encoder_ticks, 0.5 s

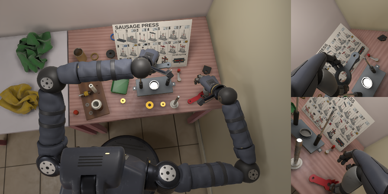R joints 65 79 -50 109 91 -70 0, 500 -360 891, -1 0 -100, 88 48 -1, 64, tips 15 7 124, 24 86 125, 7 86 125, -10 40 66, -22 39 60. L joints 125 4 -97 83 90 -78 72, 528 -105 1024, 0 0 -100, -99 16 0, 48, tips 16 -12 124, 24 -75 126, 7 -75 125, -10 -43 56, -22 -42 51. Torso joints 518. Base. Camera 150 -136 1869, 26 4 -96, 15 -99 0
2792,2949,1481,3289,3085,1253,2048,64,15,7,124,24,86,125,7,86,125,-10,40,66,-22,39,60,3468,2088,946,2989,3072,1165,2865,48,16,-12,124,24,-75,126,7,-75,125,-10,-43,56,-22,-42,51,518,0,0,2048

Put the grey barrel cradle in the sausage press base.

2792,2950,1481,3289,3085,1254,2047,64,15,7,124,24,86,125,6,87,125,-10,40,66,-21,39,60,3457,2057,947,2979,3060,1173,2885,33,18,-42,118,22,-57,122,6,-62,121,-11,-43,56,-21,-41,51,518,0,0,2048
